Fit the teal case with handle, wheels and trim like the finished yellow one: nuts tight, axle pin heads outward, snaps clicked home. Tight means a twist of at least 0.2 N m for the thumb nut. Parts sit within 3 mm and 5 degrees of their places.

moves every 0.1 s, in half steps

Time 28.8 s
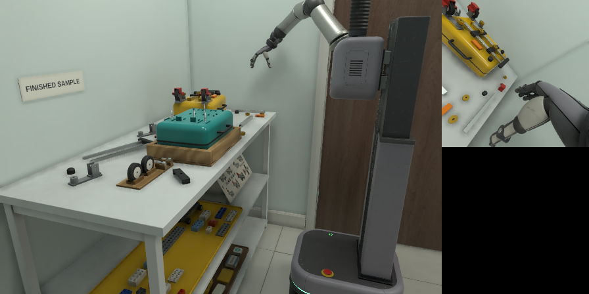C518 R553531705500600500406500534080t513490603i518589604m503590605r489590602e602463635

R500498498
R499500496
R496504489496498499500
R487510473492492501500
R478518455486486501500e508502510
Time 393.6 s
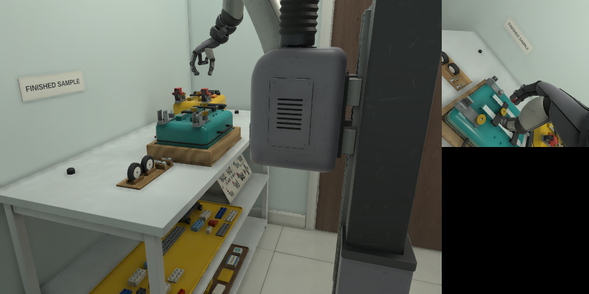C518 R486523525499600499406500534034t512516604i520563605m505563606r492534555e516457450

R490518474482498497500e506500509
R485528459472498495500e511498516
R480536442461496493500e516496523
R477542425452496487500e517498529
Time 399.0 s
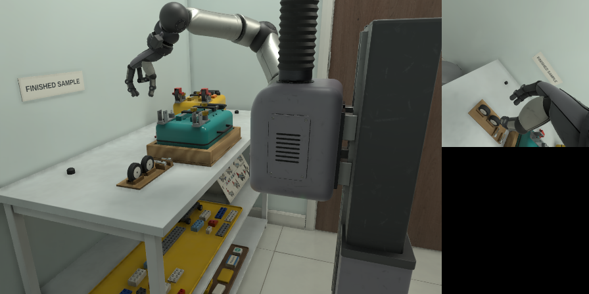C518 R451529458500600499406500533034t512516604i520563605m505563606r492534555e532496499

B502480500
B502474500
B503468500
R500500500 B503463500
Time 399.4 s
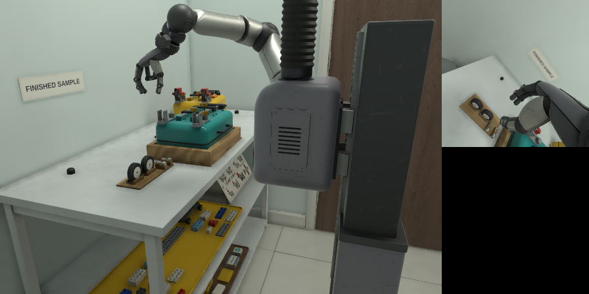C518 R454529471500600499406500533034t512516604i520563605m505563606r492534555e535496509

B504458500
B504453500
B505449500
B505445500
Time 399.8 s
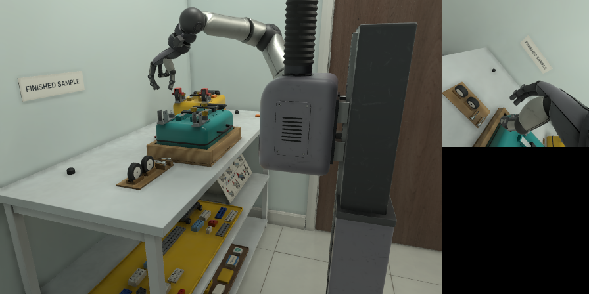C518 R459529491500600499406500533034t512516604i520563605m505563606r492534555e540496529

B505440500
B505437500
B506434499
B506432499
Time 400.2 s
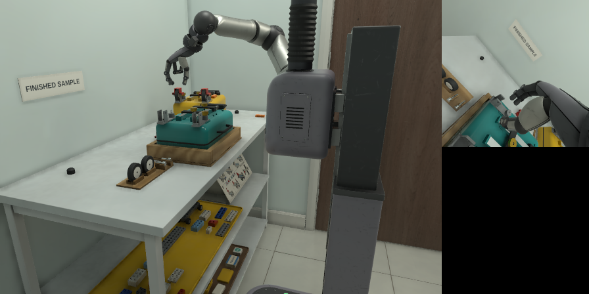C518 R466529519500600499406500534034t512516604i520563605m505563606r492534555e546496555

B507430500
B507428500
B506427500
B506427500
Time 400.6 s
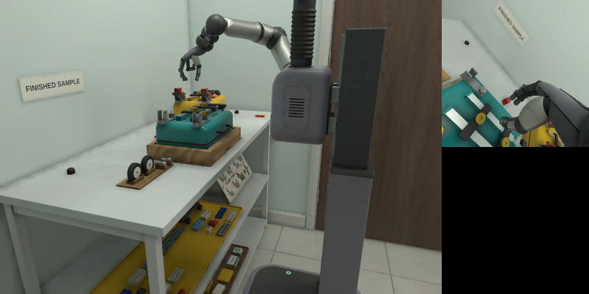C518 R474529550500600498406500533034t512516604i520563605m505563606r492534555e554496586

B506427500
B507428500
B507429500
B506431499
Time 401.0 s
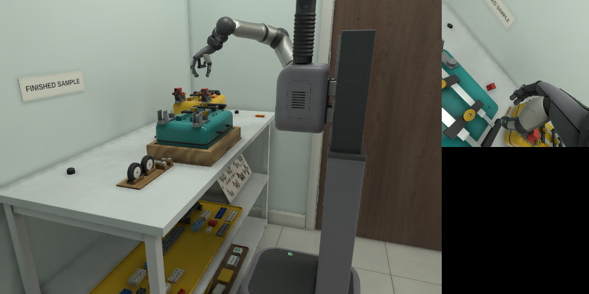C518 R482529580500600498406500534034t512516604i520563605m505563606r492534555e562496616

B506433499
B506435500
B505438500
B505442500
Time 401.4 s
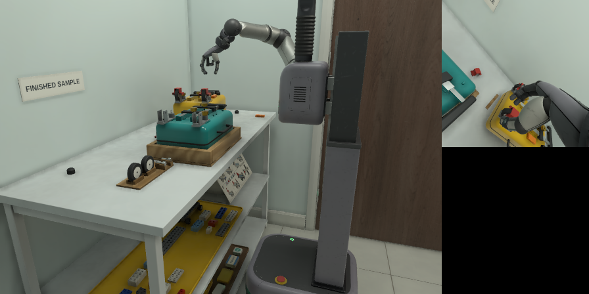C518 R489529608500600498406500534034t512516604i520563605m505563606r492534555e569496644

B505447500
B505451500
B504455500
B503460500
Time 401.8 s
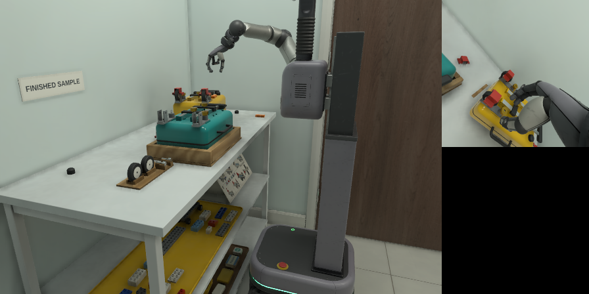C518 R494529628500600498406500534034t512516604i520563605m505563606r492534555e574496665

B503465500
R501498496502500500500 B503471500
B502477500
B501483500
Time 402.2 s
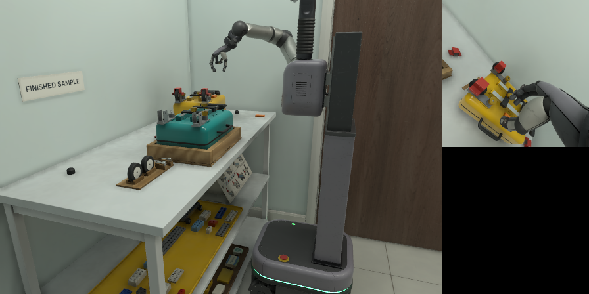C518 R497529640500600499406500534034t512516604i520563605m505563606r492534555e578496678

B501489500
hold
hold
hold
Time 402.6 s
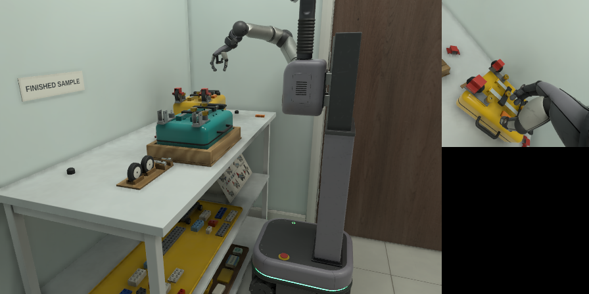C518 R497529641500600499406500534034t512516604i520563605m505563606r492534555e578496681

hold
hold
hold
hold
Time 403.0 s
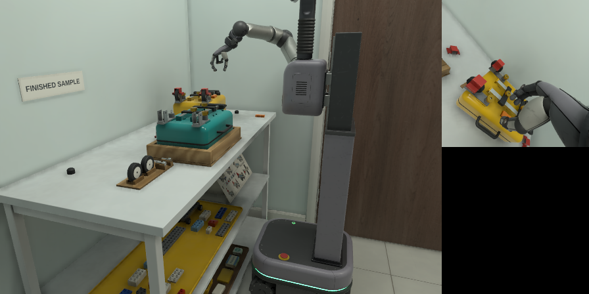C518 R497529641500600499406500534034t512516604i520563605m505563606r492534555e579496681

R494508523502496500500t500497500i500503500m500503499
R484520552504490499500t500495500i500504500m500504499
R475534591507484497500m500504500
R466544620509478497500
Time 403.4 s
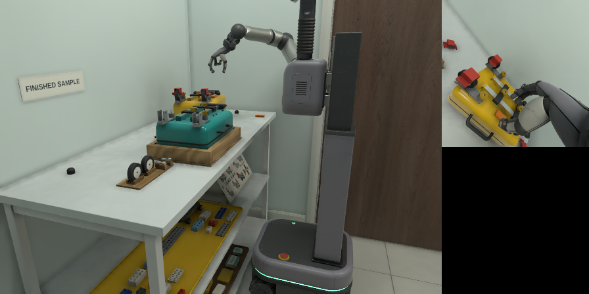C518 R495532651500600501404500528042t512512604i520566605m505567605r492534555e580500683

R461552637511476498500
R460554645511474498500
R461556647513474498500e506554523
R461556647513474498500
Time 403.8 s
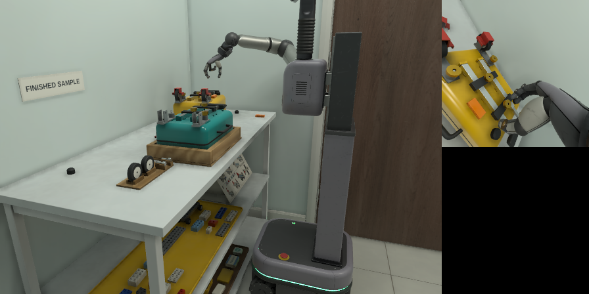C518 R489540672501600506401500515043t512512604i520567605m505567605r492534555e582508688

R461556647512474500500
R461554647512472500500
R462552642512474502500
R466550634512476502500
